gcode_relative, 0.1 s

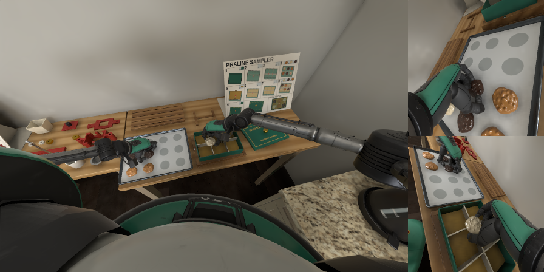R 414 27 66, -13 8 -99, 45 89 1, 28, tips 15 17 124, 15 76 125, 6 44 71, -10 40 63, -21 39 57. L 334 320 0, -1 0 -100, -91 42 1, 25, tips 16 -19 107, 16 -74 107, 6 -44 74, -10 -40 66, -21 -39 59. Base. Head 8 56. Camera 73 10 611, 55 8 -83, 14 -99 0

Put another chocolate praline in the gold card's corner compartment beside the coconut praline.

T1 G91 G1 X0.1 Y-0.2 Z0.6 A0.0 B0.0 C0.0 S24.7
T2 G91 G1 X0.3 Y-0.3 Z-0.6 A0.0 B0.0 C0.0 S21.6
